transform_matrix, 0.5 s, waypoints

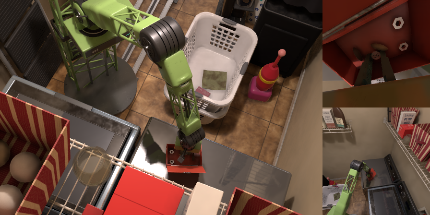R 844 37 -14, 0 0 -100, -68 -74 0, 22. Base. Camera 1232 -455 1801, -32 26 -91, 54 84 5
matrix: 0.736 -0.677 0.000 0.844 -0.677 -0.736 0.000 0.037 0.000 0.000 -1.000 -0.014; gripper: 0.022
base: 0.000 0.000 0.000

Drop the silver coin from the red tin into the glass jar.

matrix: 0.719 -0.692 0.065 0.846 -0.688 -0.722 -0.069 0.024 0.094 0.005 -0.996 0.148; gripper: 0.000
